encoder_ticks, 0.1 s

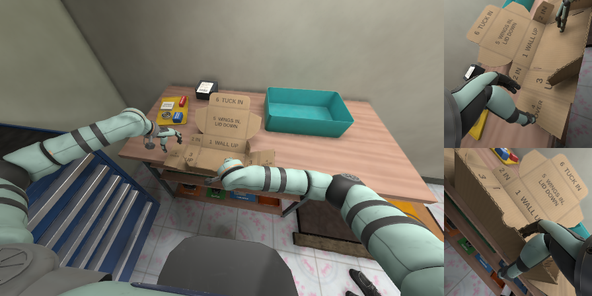R joints 58 22 -73 106 53 -109 121, 423 24 815, 0 0 -100, 100 7 0, 81, tips 13 -6 103, 18 88 105, 2 88 105. L joints 44 69 -46 103 89 -60 20, 501 272 871, -7 3 -100, -80 59 8, 58, tips 13 -4 105, 18 -75 105, 4 -75 105. Torso joints 250. Base. Head 6 46. Camera 131 10 1369, 61 8 -79, 11 -99 -1
2709,2302,1215,3251,2647,804,3422,81,13,-6,103,18,88,105,2,88,105,2550,2835,1524,3220,3061,1364,2279,58,13,-4,105,18,-75,105,4,-75,105,250,0,0,2048,2121,2568

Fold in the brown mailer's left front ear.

2717,2282,1217,3211,2657,838,3393,79,14,-6,103,18,88,105,5,83,107,2467,2887,1584,3236,3211,1446,1970,60,13,-3,105,18,-75,105,3,-75,105,250,0,0,2048,2120,2568
